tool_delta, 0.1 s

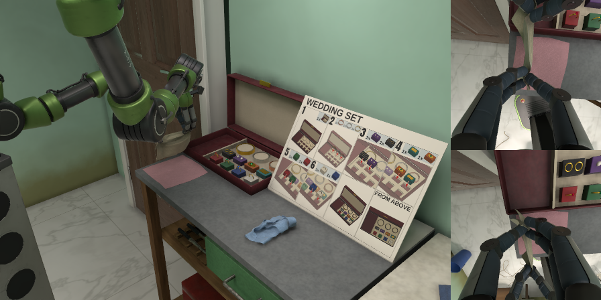R -153 597 1275, 7 100 5, 62 0 -78, 0, tips 0 -6 146, 12 6 147, -12 5 148. L -239 598 1208, 27 94 22, 62 0 -78, 0, tips 0 7 147, 12 -5 148, -12 -6 147. Camera 1514, -2 47 88, 100 4 0

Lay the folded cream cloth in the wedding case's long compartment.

R522500502500503500500t500517492i500488494m500486493 L520499508500503500500t500490496i500510496m500506498
